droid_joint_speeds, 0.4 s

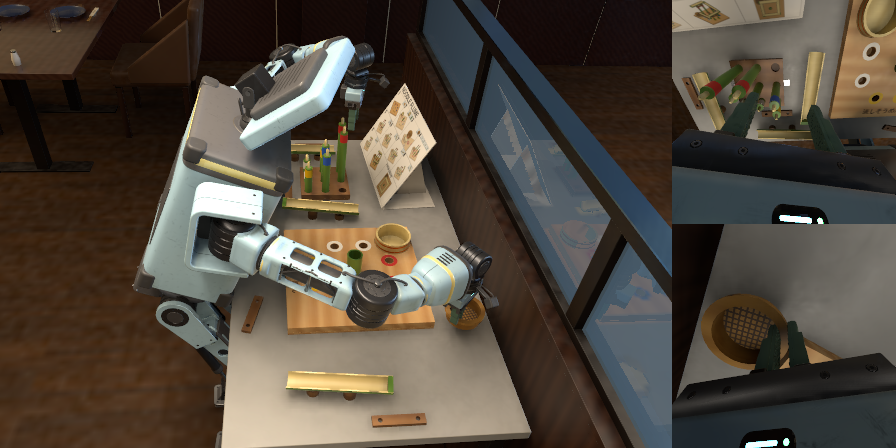R joints 100 30 -85 65 -100 84 -101, 618 -245 70, 1 0 -100, -69 -72 0, 11. L joints 127 72 -78 119 107 -109 36, 383 355 316, 0 -1 -100, -25 -97 1, 64. Torso joints 440. Base. Camera 169 -1192 1193, 9 76 -64, 100 -7 5

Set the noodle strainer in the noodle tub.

[0.06, -0.06, 0.01, 0.40, 0.00, 0.13, 0.45, 1.00, 0.00, 0.00, 0.00, 0.00, 0.00, 0.00, 0.00, 0.42, 0.000, 0.000, 0.000, 0.000]
